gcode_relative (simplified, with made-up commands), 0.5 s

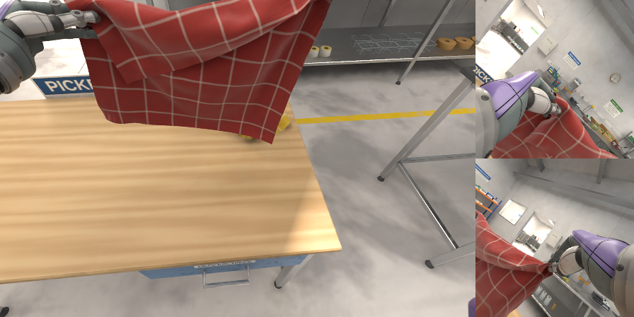R 533 -201 1293, 61 40 -69, 57 39 73, 0, tips 16 43 124, 22 55 126, 6 47 123, -12 47 122. L 530 193 1246, 55 -83 -9, -84 -53 -12, 0, tips 15 -42 126, 22 -53 126, 5 -48 124, -13 -47 122. Base. Head -5 52. Camera 122 -7 1384, 61 -5 -79, -9 -100 0

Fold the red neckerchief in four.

T1 G91 G1 X-1.2 Y-4.0 Z-19.7 A-0.3 B1.3 C0.9 S0.0
T2 G91 G1 X2.1 Y1.9 Z21.2 A4.8 B0.0 C3.4 S0.0
